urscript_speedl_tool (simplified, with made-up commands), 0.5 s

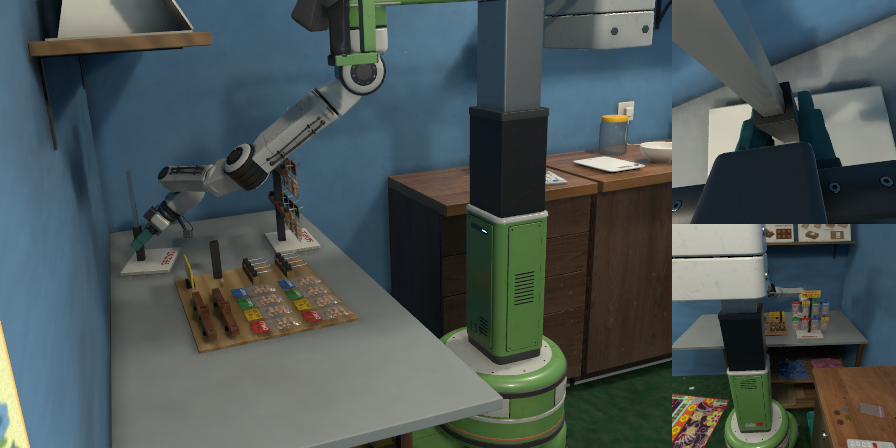R -629 592 1860, -75 65 -8, -9 2 100, 25. Base. Camera 1459, -2 29 96, 100 6 0

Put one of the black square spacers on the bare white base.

speedl(in_tool([-0.002, 0.000, 0.002, 0.00, -0.01, 0.00]), a=5)
rq_move(141)
set_base([0.000, 0.000, 0.000])
